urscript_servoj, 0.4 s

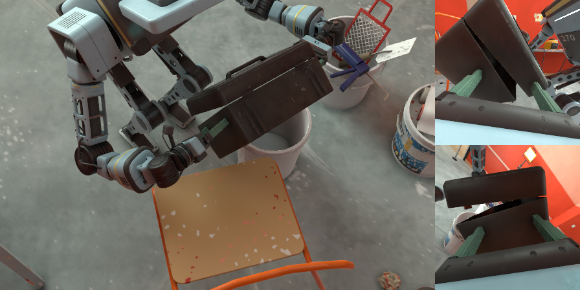R joints 68 29 -10 108 111 -81 69, 516 -125 729, -6 99 -14, 53 15 84, 105. L joints 52 33 8 88 -55 98 -90, 492 289 630, -1 -100 2, -98 1 -20, 105. Torso joints 132. Camera 1070 -650 1975, -35 34 -87, 71 71 -1
servoj([1.1836, 0.5057, -0.1723, 1.8879, 1.9382, -1.4074, 1.2075]) # right
rq_move(11) # right
servoj([0.9023, 0.5781, 0.1456, 1.5385, -0.9678, 1.7189, -1.5713]) # left
rq_move(11) # left
set_torso([0.132])

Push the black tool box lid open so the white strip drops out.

servoj([1.1629, 0.4574, -0.1929, 1.9085, 1.8981, -1.4076, 1.0236]) # right
rq_move(12) # right
servoj([0.8689, 0.5227, 0.1880, 1.5941, -1.0087, 1.7031, -1.6831]) # left
rq_move(12) # left
